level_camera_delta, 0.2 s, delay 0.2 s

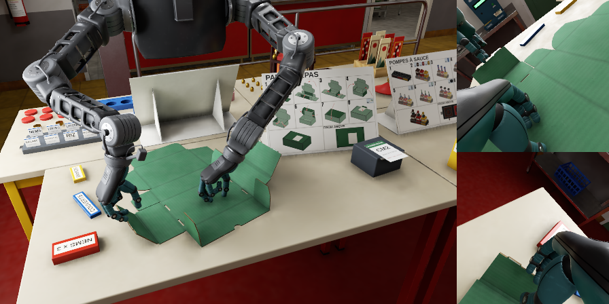R -272 588 702, 31 93 21, -75 38 -55, 24, tips 15 25 124, 23 69 125, 6 58 122, -10 41 66. L -57 657 846, 3 100 0, 93 -3 36, 30, tips 15 -21 125, 24 -66 124, 6 -66 124, -10 -40 61. Base. Camera 1474, -1 51 86, 100 3 0

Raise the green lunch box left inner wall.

R490519495499499502504t500501500i500495499m500511504r500500499 L506520508500500499485t500492499i500499501m500499501r500500501
